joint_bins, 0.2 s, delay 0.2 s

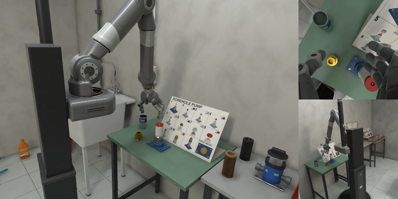R joints 5 36 21 133 17 -10 50, 516 159 192, 33 23 -92, 62 -79 2, 96, tips 0 -66 176, 30 54 178, 0 53 178, -30 54 178. Torso joints 937. Base. Camera -174 -838 659, 53 79 -30, 84 -55 4

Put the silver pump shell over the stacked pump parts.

136 159 141 120 101 96 134 141 128 125 129 128 128 128 128 128 128 128 128 128 128 128 128 128
